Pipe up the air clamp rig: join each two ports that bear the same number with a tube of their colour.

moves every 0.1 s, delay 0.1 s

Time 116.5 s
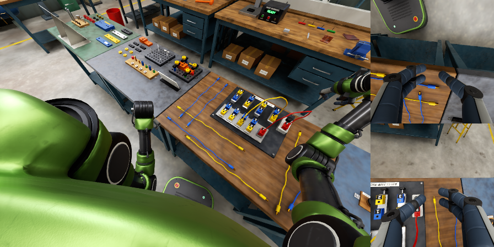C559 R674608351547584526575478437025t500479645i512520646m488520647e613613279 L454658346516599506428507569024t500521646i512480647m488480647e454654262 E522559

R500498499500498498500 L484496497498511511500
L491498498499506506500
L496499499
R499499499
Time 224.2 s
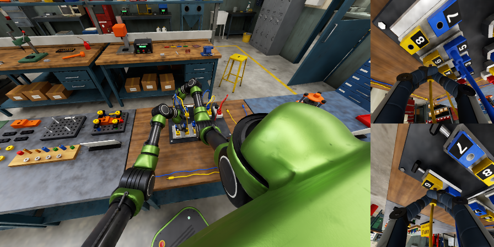C548 R482656437459590484570519432000t500492644i512498643m488513647e528621349 L503656382544590495549481585000t500507643i512502643m488486647e460616284 E462548

Rt500517492i500494496m500476488 Lt500477486i500512493m500526487
Rt500520490i500492495m500474487 Lt500475485i500513492m500529486
Rt500522488i500490494m500472485 Lt500475484i500514492m500530485
Rt500525486i500488493m500469483 Lm500531484
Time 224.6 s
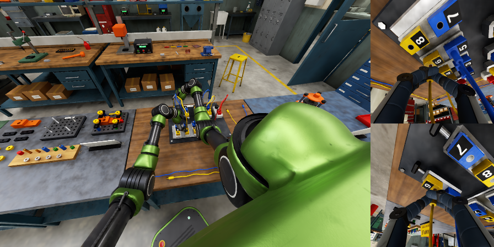C548 R482656437459590484570519432000t500492644i512497642m488513646e528620349 L503656382544590495549481585000t500506642i512504642m488485647e460616284 E462548

R500503498t500526485i500487492m500468482 L500502499
R500505499i500488492 L500504501
R500507499t500525485 L500506501
R500509499 L500508501
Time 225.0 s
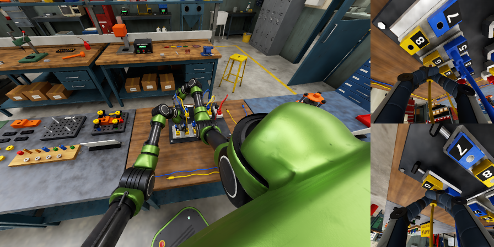C548 R482656437459590484570519432000t500493644i512496641m488513646e528620349 L503656382544590495549481585000t500505642i512504642m488485647e460616285 E462548

R499509499 L500509501
R499508499
hold
hold
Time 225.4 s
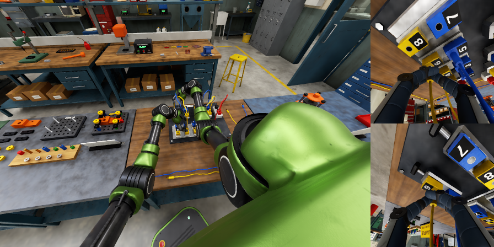C548 R482658438459590484570520432000t500493644i512496641m488513646e528620350 L503657384544590494549481585000t500505642i512504642m488485647e460615286 E462548

hold
hold
hold
hold
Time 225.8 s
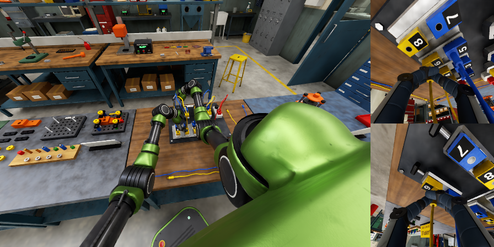C548 R482658438459590484570520432000t500493644i512496641m488513646e528620350 L503657384544590494549481585000t500505642i512504642m488485647e460615286 E462548

R500502499t500514493i500493496m500481491 L500502498t500486493i500507496m500518493
R500499498t500501500i500499500m500498500 L500499498t500499500i500501500m500502500
R500498498t500499500i500501500m500501500 L500498497t500501500i500499500m500499500
R499497498t500498500i500503500m500502500 L500497497t500502500i500498500m500498500
R498490497502500494500t500497500i500504500m500503500 L501490497500500502500t500502499i500497499m500497499
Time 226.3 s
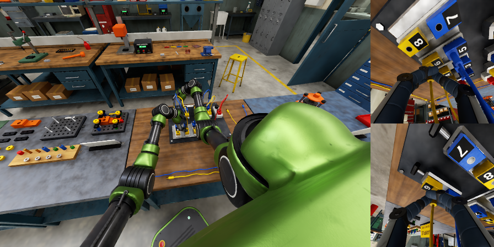C548 R482657438459590483570519432000t500491644i512497642m488515647e528620349 L503657383544590494549482585000t500508643i512503642m488484648e460615285 E462548

R497483495504501490500t500496500i500510501m500503499 L501484496501500504500i500496500m500497499
R497483495504501490500t500495501i500513504m500503500 L501483497501500504500
R499489496t500495501i500513504m500501500 Lt500504502i500488504m500501500
Ri500509503m500498500 Lt500506502i500487504m500503500
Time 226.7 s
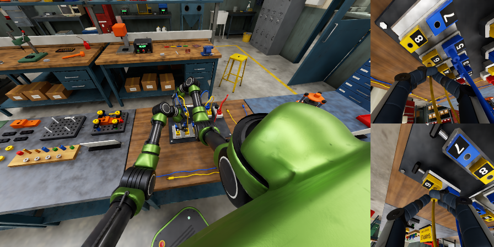C548 R482654436466593486571516432007t500487644i512505643m488518647e526621347 L503653382541591495549483585001t500509642i512501641m488481647e461616284 E462548

Ri500506502m500497500 L500499499t500506503i500488504
Li500492503
Rt500499500 Li500495501
Rm500499500 Lm500501500
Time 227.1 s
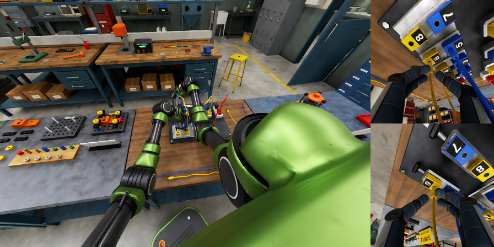C548 R482653437468594487571515431014t500484645i512514646m488517647e526621348 L503653382540591495549483585013t500515645i512487646m488484647e461615284 E462548

Ri500501500 Lt500501500i500499500
hold
hold
hold
R500499498500499500500t500502500i500498500m500497500 Lt500497500i500502500m500503500
